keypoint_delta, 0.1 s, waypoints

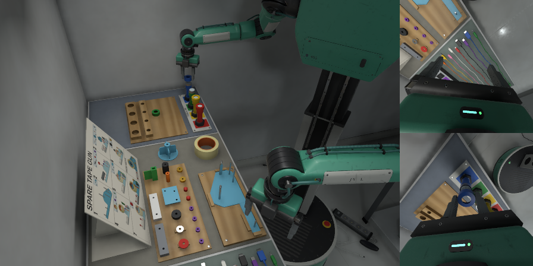R -56 783 1342, 0 100 -1, 97 0 -25, 41. L 186 675 423, 0 100 0, 83 0 -56, 110. Base. Camera 929, 1 66 75, 100 -1 0

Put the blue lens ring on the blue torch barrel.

R501512506505500499492500502 L500500500500500501500500501 B500500500
